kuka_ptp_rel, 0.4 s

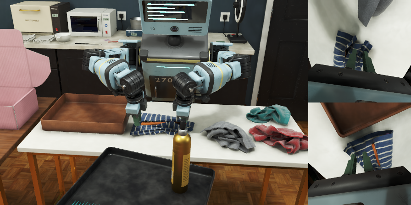R joints 139 22 -101 72 118 -97 -33, 566 -131 863, -29 5 -96, -95 13 29, 19. L joints 139 11 -101 66 117 -99 -43, 558 63 860, -29 4 -96, 95 -12 -30, 19. Torso joints 262. Base. Camera 1674 38 1477, -90 -8 -43, -9 100 1

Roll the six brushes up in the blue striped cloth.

R: PTP_REL {A1 1.38, A2 1.53, A3 -0.56, A4 5.24, A5 -7.50, A6 6.72, A7 2.64}
R: GRIP(22.9)
L: PTP_REL {A1 2.87, A2 2.64, A3 -2.14, A4 7.17, A5 -5.08, A6 8.87, A7 2.73}
L: GRIP(23.0)
SET_torso({t1 -1.7})
